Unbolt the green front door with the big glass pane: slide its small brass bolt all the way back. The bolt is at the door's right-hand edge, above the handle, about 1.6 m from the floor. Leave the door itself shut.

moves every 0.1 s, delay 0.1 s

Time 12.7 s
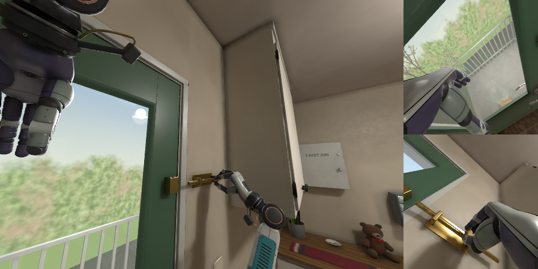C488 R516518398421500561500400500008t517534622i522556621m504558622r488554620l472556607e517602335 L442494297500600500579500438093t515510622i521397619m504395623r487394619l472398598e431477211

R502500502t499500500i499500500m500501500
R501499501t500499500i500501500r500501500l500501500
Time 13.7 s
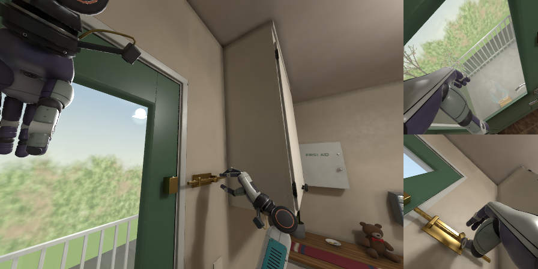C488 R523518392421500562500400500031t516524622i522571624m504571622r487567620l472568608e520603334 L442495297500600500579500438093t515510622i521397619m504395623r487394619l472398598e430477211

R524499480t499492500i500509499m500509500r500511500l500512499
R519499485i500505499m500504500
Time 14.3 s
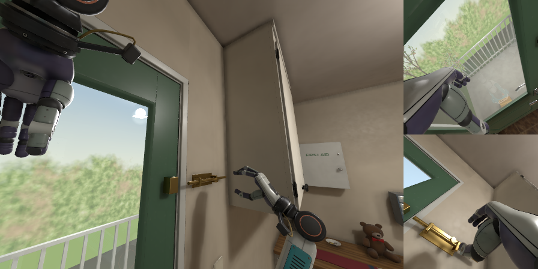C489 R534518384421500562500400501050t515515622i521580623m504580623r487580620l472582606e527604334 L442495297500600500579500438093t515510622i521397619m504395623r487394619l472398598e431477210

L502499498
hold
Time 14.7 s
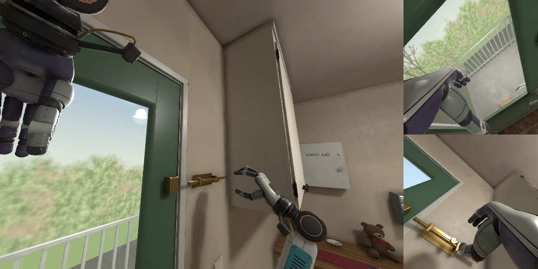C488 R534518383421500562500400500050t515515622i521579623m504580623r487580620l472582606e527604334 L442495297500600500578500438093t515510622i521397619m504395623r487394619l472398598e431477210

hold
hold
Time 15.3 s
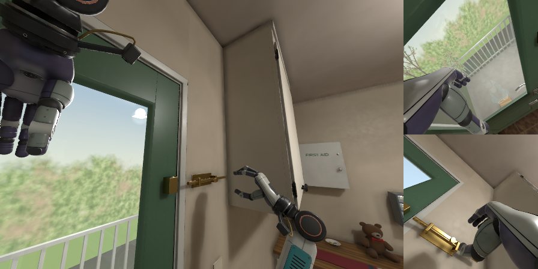C488 R533518384421500562500400501050t515515622i521579623m504580623r487580620l472582606e527604334 L441495297500600500579500438093t515510622i521397619m504395623r487394619l472398598e431477210

R501499499
hold
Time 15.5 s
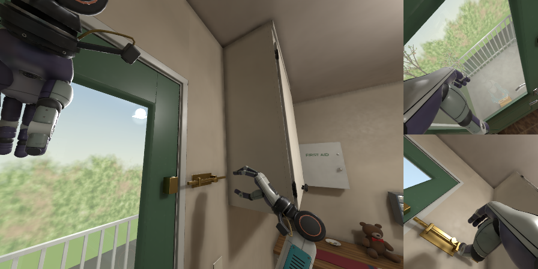C488 R533518384421500562500400500050t515515622i521579623m504580623r487580620l472582606e526604334 L441495297500600500579500438093t515510622i521397619m504395623r487394619l472398598e430477211

hold
hold
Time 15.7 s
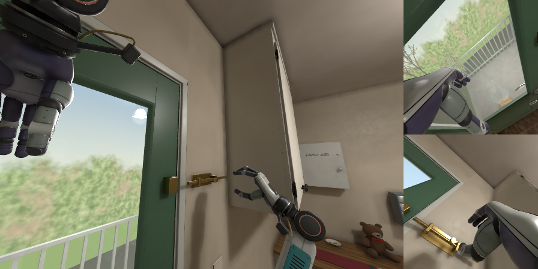C488 R533518384421500562500400501050t515515622i521579623m504580623r487580620l472582606e526604334 L442495297500600500579500438093t515510622i521397619m504395623r487394619l472398598e430477211

hold
hold
hold
hold
hold
hold
hold
hold
hold
hold
hold
hold
hold
hold
hold
hold
hold
hold
R501500499
done
